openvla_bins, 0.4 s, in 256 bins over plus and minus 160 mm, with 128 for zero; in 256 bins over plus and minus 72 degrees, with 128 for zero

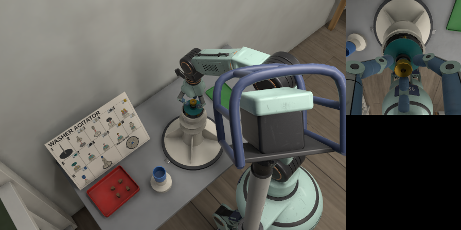R 84 -56 1335, 5 51 86, 98 -19 6, 38, tips 0 -27 146, 23 12 146, -23 15 146. Base. Camera 1463, -5 -52 -85

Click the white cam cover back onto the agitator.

123 124 109 128 124 121 98 128 118 128 136 133 129 120 132 129 128 128 128
